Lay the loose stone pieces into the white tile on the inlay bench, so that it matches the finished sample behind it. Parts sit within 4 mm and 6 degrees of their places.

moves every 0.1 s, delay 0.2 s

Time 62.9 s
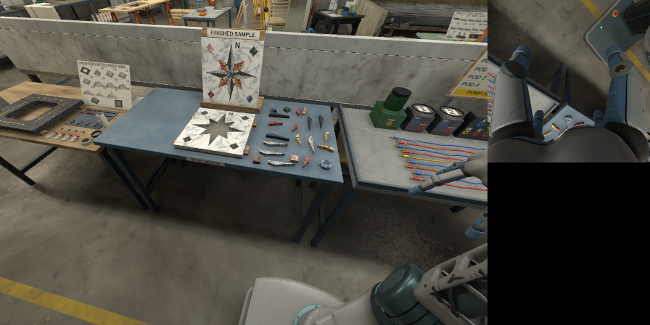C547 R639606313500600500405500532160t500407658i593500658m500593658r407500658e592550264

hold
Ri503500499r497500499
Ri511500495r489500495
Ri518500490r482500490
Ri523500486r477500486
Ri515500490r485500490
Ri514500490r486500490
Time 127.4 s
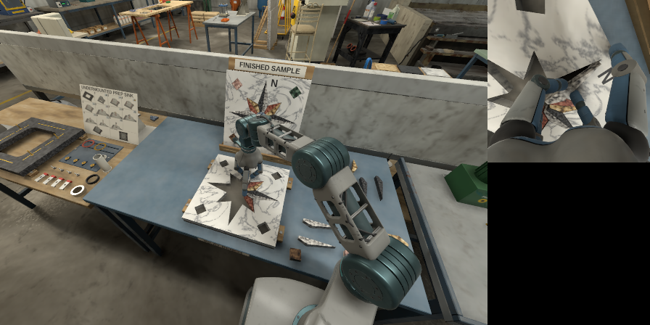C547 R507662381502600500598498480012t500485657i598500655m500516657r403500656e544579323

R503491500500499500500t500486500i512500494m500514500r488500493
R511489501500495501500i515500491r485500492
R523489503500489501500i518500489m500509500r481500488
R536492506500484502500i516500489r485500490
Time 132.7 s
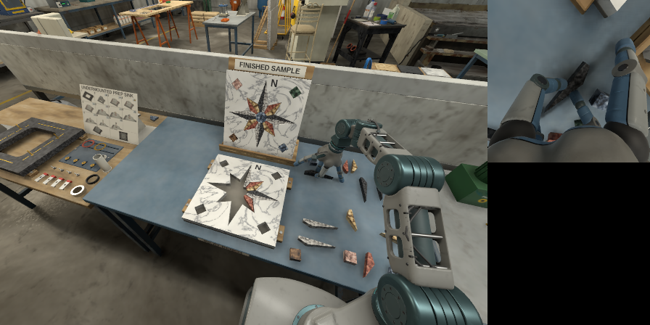C547 R588668389487599505536500593014t500483657i608500651m500516658r390500650e594585317

R499500501497500493500t500494500i507500495m500507500r490500492
R497501501497500492500i510500492r490500492
R497501501497500492500i509500493r492500493e484505506
hold
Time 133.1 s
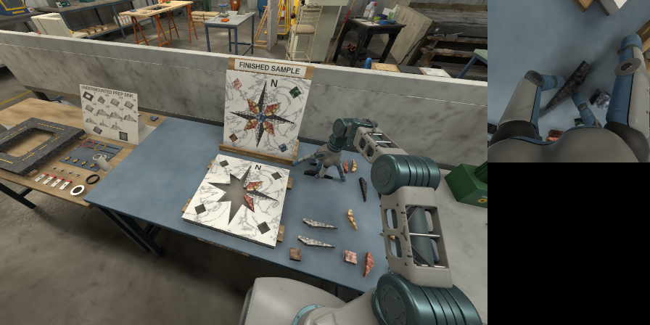C547 R588668389492600503536500593029t500475657i614500646m500523657r385500646e591585318

R500500500499500498500i504500497r497500497
hold
hold
R499500500t500504500i501500499m500495500
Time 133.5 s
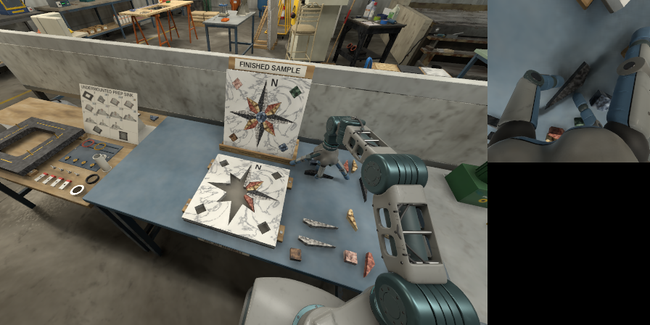C547 R588667389499600500536500593031t500475657i622500640m500524657r378500639e587586319

R499500499
Rt500504500m500495500
Rt500504500m500495500
Rt500504500m500495500
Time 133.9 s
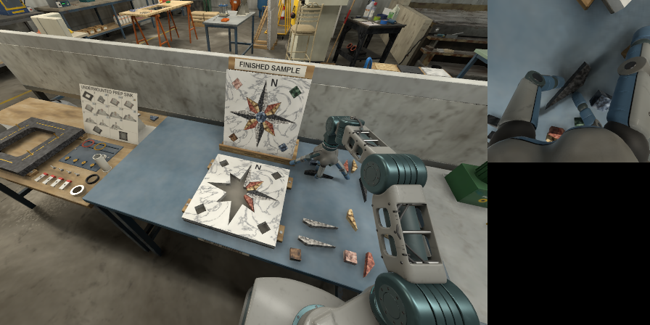C547 R588667389500600500536500593025t500478657i624500638m500521658r376500638e587586319

Rt500504500m500495500
Rt500504500m500495500
Rt500501500m500499499
R500499500t500503498i499500501m500494496r501500501
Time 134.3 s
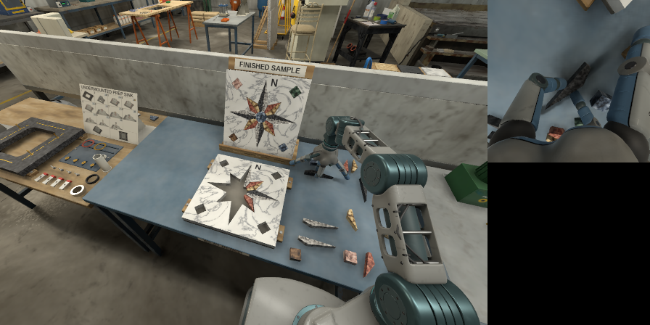C547 R588667389500600500536500593015t500482657i624500638m500516658r376500638e587586319

R500497500t500507496i496500503m500488493r505500504
R500494500t500509495i493500506m500484492r507500506
R499489500i493500506r507500505
R497480500500499499500i493500505m500486493r507500505
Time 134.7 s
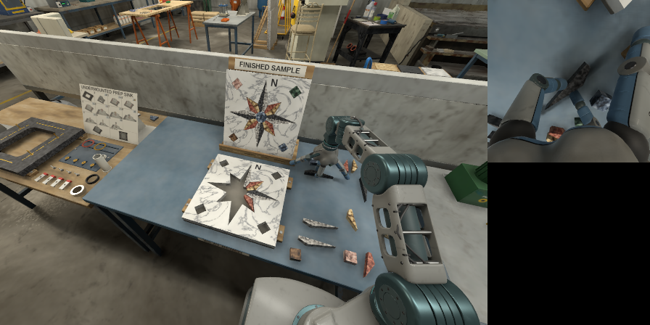C547 R588667389500600500536500593013t500483657i623500639m500515657r378500639e587586319

R493473499500497499500i493500505r507500505
R477473497500489500500i493500505r507500505
R461479496500480500500i493500505r507500505e483493495
R451488496500475500500i493500505r507500504
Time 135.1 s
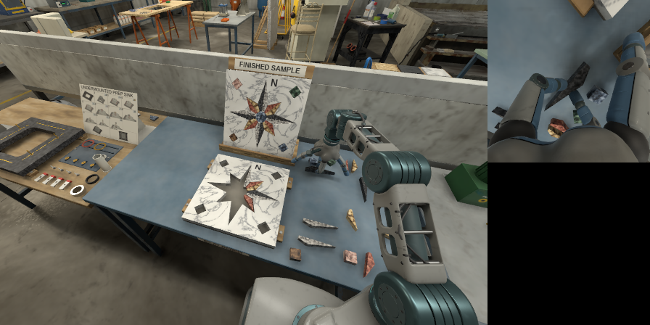C547 R586659389501600500534500594012t500484657i614500646m500514657r386500646e586582318

R447495495499473500500i493500504r507500504
R445499495499472500500i495500503r507500504
R445500495500472500500
R445500494500472500500i496500502r505500503
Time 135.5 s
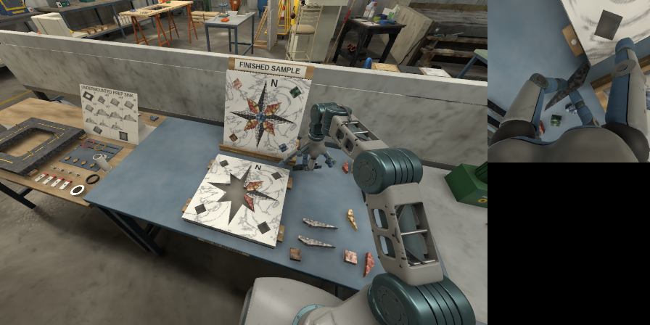C547 R567653387500600500500500600012t500484657i606500652m500514657r394500651e577580317

R446499494500472500500i497500501r505500503e474504502
R445499495500473501500
R446500495500473501500i497500501
R446501495500472500500
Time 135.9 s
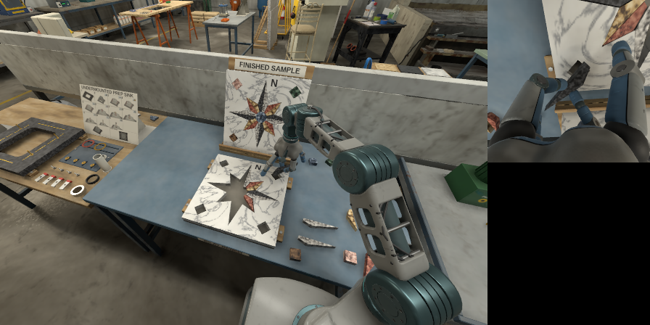C547 R543653385501600500458500591012t500484657i601500654m500514657r400500655e565579317

R447502495500473500500
R453502495500476500500
R460504496500480500500
R468506497500484500500e481508504
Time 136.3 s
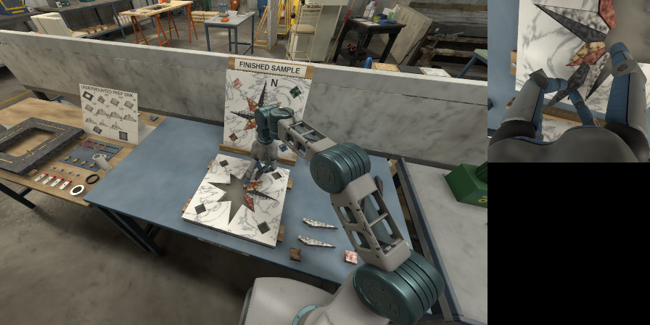C547 R519653384500600500425500566012t500484657i599500655m500514657r403500656e553581320

R476507498500488500500e486511503
R486507498500493501500e493508503
R493506499500496501500e497501502
Re499500502
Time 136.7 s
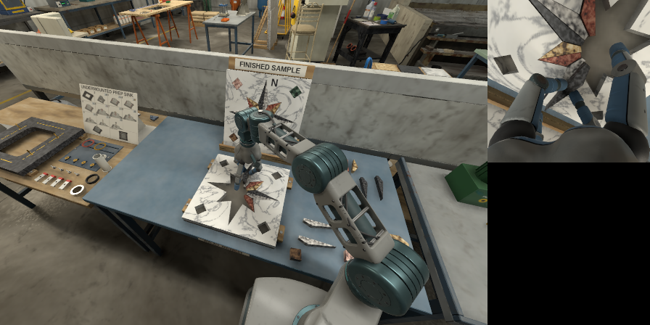C547 R504656382501600500411501545012t500484657i599500655m500514657r403500656e544584323

hold
R501500500
hold
hold
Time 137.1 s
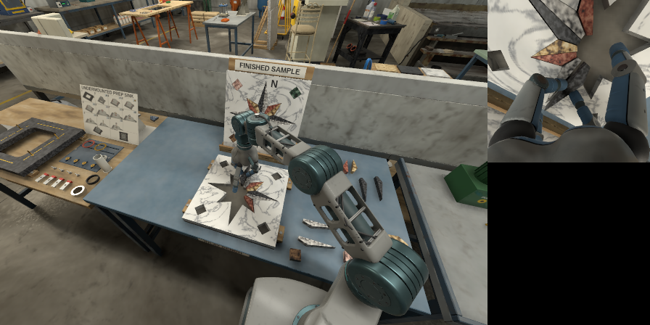C547 R502659382500600500409500542012t500484657i599500655m500514657r403500656e543586323

R499500499
R499502499
R499504499
R500506500
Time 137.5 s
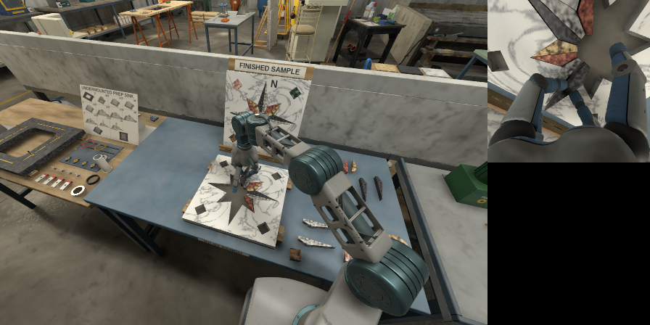C547 R502659382500600500409500542012t500484657i599500655m500514657r403500656e543586323

R500506500
R500504500
R501502501
R501502502
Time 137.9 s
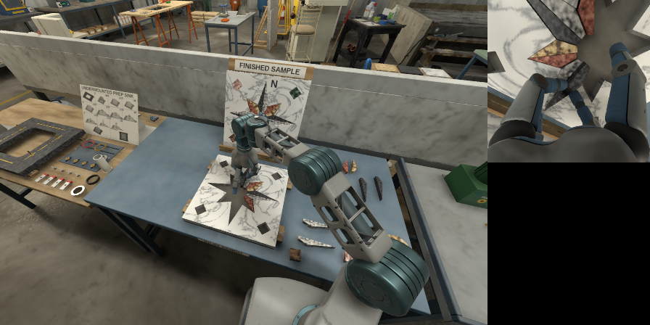C547 R502662382500600500409500542012t500484657i599500655m500514657r403500656e543587323

R501501502
hold
hold
hold
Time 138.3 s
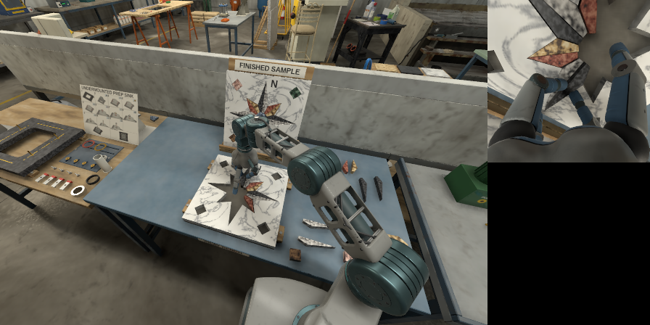C547 R502662383500600500409500542012t500484657i599500655m500514657r403500656e543587324

Rt500506497i499500501m500490495
R500499500t500502499i499500500m500496498
Rt500499500i501500500m500501500
R500497500t500497500i501500500m500503500
R501494499t500495500m500505500
R503491498t500490500i512500493m500512500r487500493
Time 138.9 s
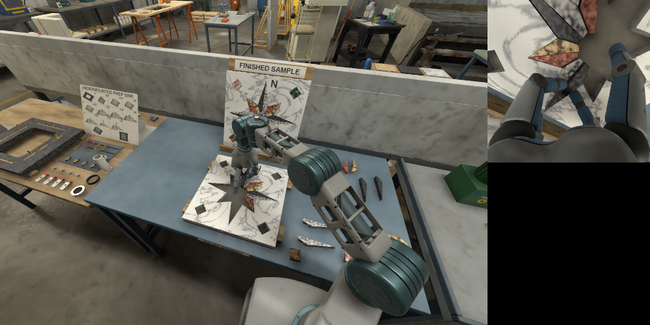C547 R502662383500600500409500542014t500482657i598500655m500515657r403500656e543587324

R511489494500498500500t500492500i518500488r480500488
R522489489500496500500i518500488r480500487
R535491483500495500500t500499501i514500490m500503500r485500489
R543495479500495500500i509500493r491500492
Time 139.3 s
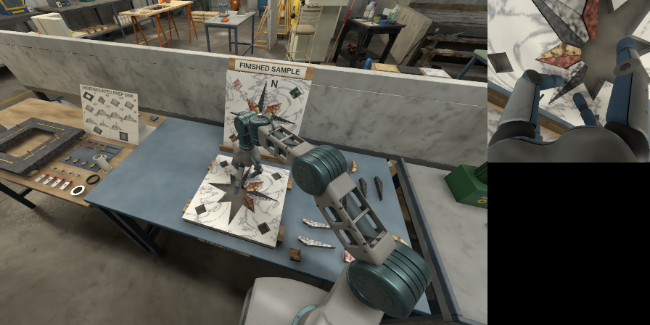C547 R506658381500600500408500540034t500473657i611500648m500526657r389500649e545585322

R548498477500494500500i506500495r494500495e533487470
R549499476500493500500
R550499475499493500500r498500498
R549499476499494500500i501500499
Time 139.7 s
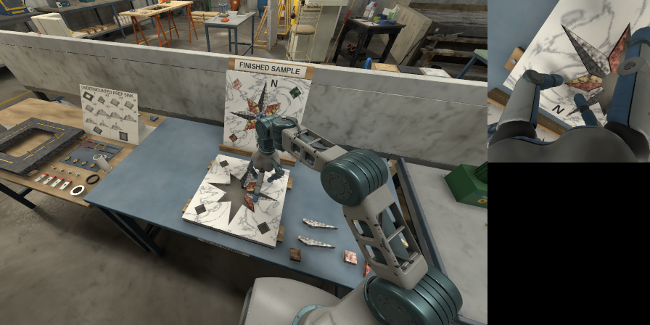C547 R524655372500600501405499532036t500473658i623500639m500527657r377500640e557577311

R550500476499494499500
R550500475499493499500
R549500476500493500500
R549500476500494500500e522490470
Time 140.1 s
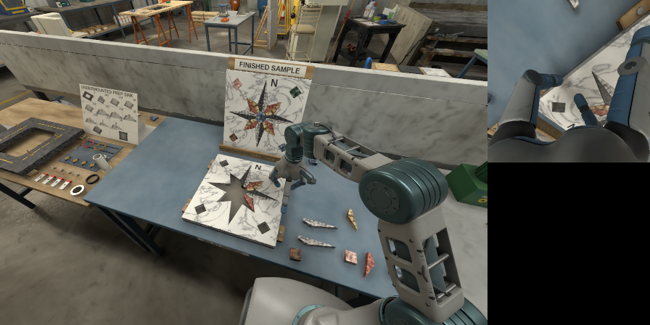C547 R546655361500600501402500522036t500473658i624500639m500527657r376500638e570570297

R550500476499494499500e520492471
R550499476499494499500e519491473
R549500476499493500500e518493475
R549500476500493500500
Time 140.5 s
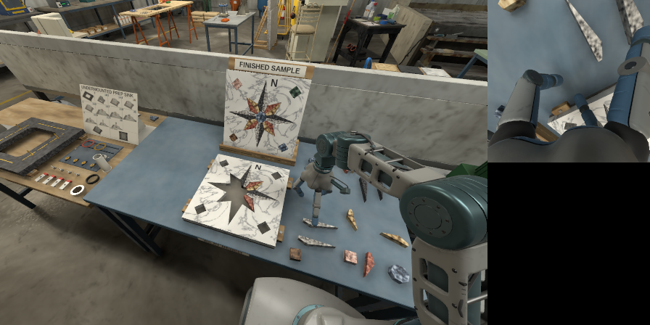C547 R567655350500600501401500512036t500473658i624500638m500527657r376500638e579565284

R549501476500494499500
R548503477499494499500
R542506479499495500500
R536509482500496500500
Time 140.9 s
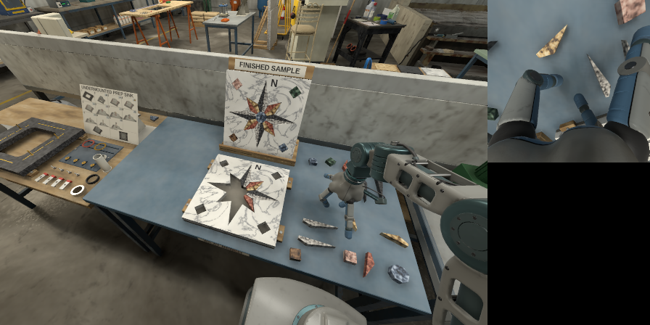C547 R589656339500600501400500502036t500473658i624500638m500527657r376500638e587562273

R527511487500496499500
R519513491500497499500
R511512495
R504509498
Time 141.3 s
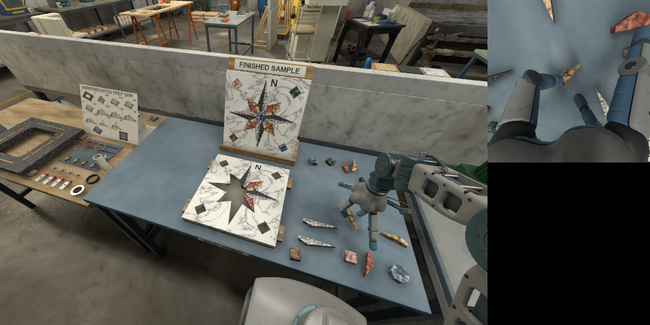C547 R603660331500600500400500495036t500473658i624500638m500527657r376500638e592561268

hold
hold
hold
R500506501t500506500m500495500
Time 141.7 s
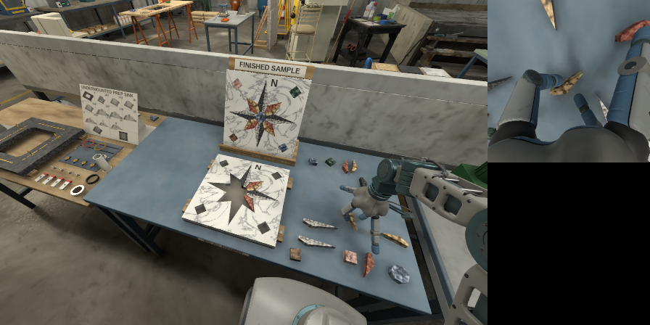C547 R605663330500600500400500495036t500473658i624500638m500527657r376500638e593562268

R500512501
R500512500t500506500m500495500
R500508500t500506500m500495500
Rt500506500m500495500
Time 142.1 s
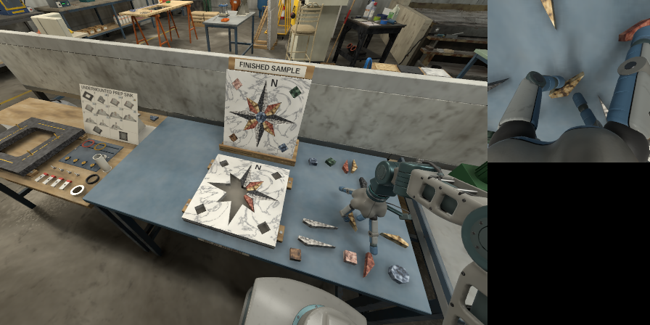C547 R605666330500600500400500495027t500478658i624500638m500524657r376500638e593563270

Rt500506500m500495500
Rt500506500m500495500
Rt500506499m500495500
Rt500503498m500496498
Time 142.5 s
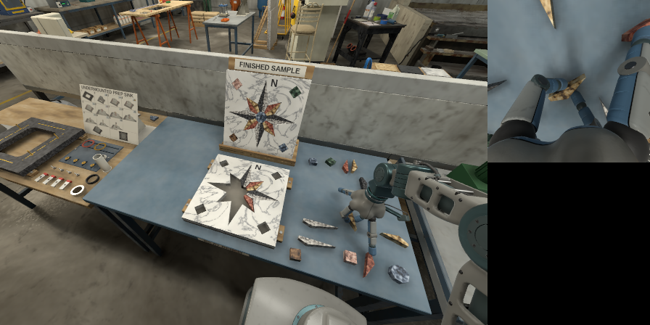C547 R605668331500600500400500495016t500484658i624500638m500519657r376500638e593564271

Rt500505496i498500502m500491495r502500502
R500499500t500508495i494500505m500486492r506500505
R500498500t500509495i493500506m500486492r507500506
R500494500i493500506m500486493r507500506
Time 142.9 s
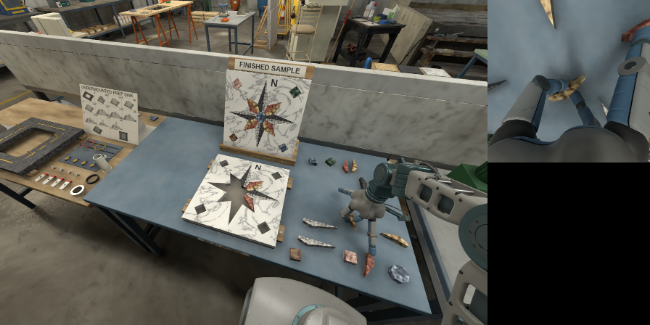C547 R605668331500600500400500495013t500486657i623500639m500518657r377500639e593563271

R500489500t500509495i493500505r507500505
R498479501500501500500i493500505m500486493r507500505e497497491
R493472503500504500500t500509495i493500505r507500505
R478473509500514500500i493500505m500485492r507500505
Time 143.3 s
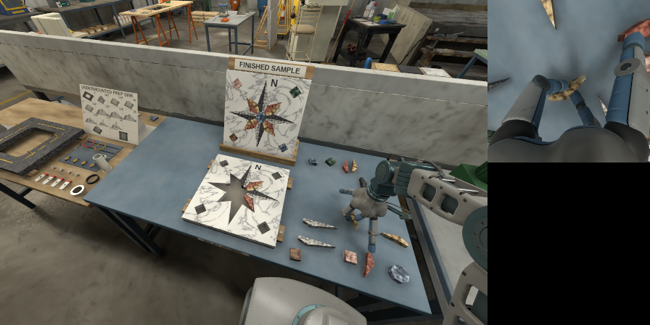C547 R605664331500600500400500495012t500486657i614500646m500517657r386500646e593563269

R462480516499524500500i493500505r507500505
R453489520499530500500i495500503r505500503
R450496521500532500500t500509496i499500500r501500501
R449499521500532501500i502500499r498500499
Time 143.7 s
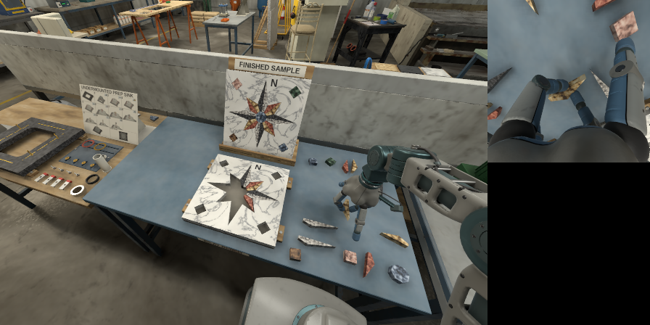C547 R596654335501600500401501515012t500486657i607500651m500517657r393500651e589560268

R449500521500533501500i499500500r499500499e483510521
R449500522500533500500i497500501r498500499
R449500521500533500500i499500501
R449500522501532501500i496500502r501500500
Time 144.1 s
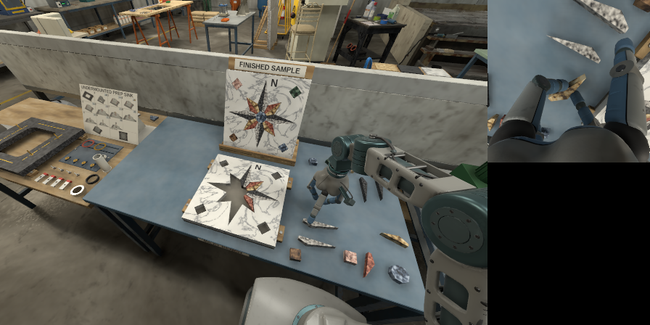C547 R571653345501600500424501565012t500486657i605500652m500517657r394500652e582563277

R450500521501532501500r499500500
R450500521501533500500i499500500e477514526
R449500521500533500500i499500500r502500501e476517526
R449500521500533501500i498500501r501500500
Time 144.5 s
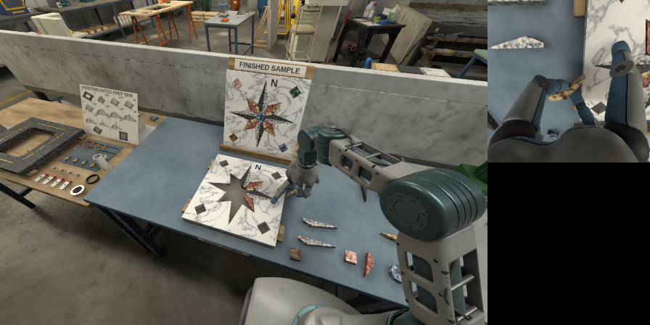C547 R549653355501600500463500593012t500486657i601500654m500517657r393500651e574567289

R450500522501533501500
R450500522501533500500i496500502r502500501
R449500521501533500500r505500503
R450501521501532501500
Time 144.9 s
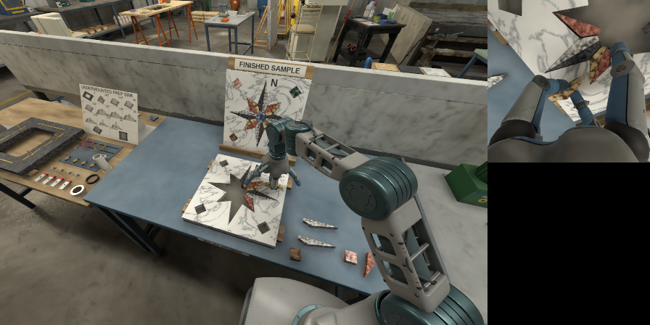C547 R527653365500600500512500599012t500486657i600500655m500517657r394500651e563574301

R451502520501531501500e468518527
R456503518500529500500e469520525
R461505516500525500500
R469507513501520501500
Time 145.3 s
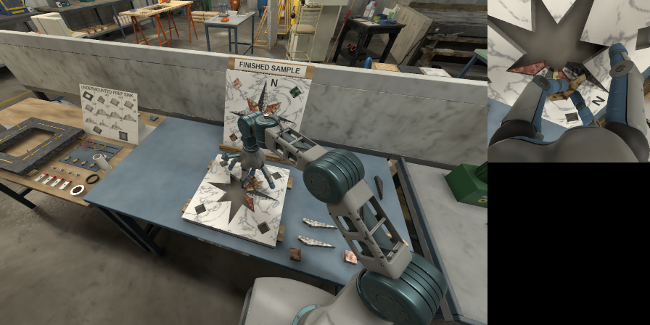C547 R505654374500600500556500583012t500486657i598500656m500517657r398500654e549581314

R477508510501515501500
R487507506501509500500
R494507503501504500500
hold
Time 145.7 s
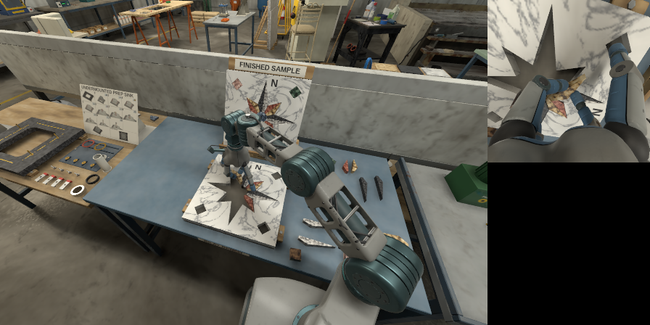C547 R493657379500600499577500564012t500486657i598500656m500517657r399500654e539587323

hold
hold
R500500499
hold
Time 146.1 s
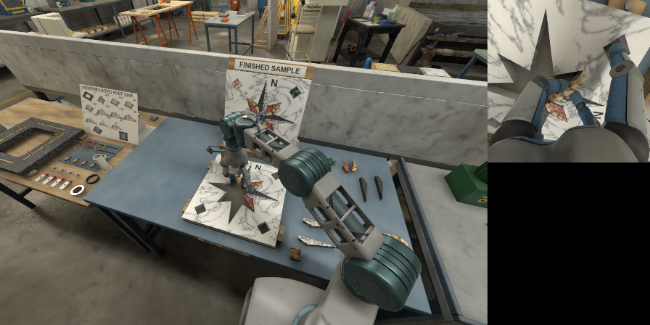C547 R492658380500600500578500562012t500486657i598500656m500517657r399500654e537588323

R500501499
R499502498
R499504498500499500500
R500506499
R500505500
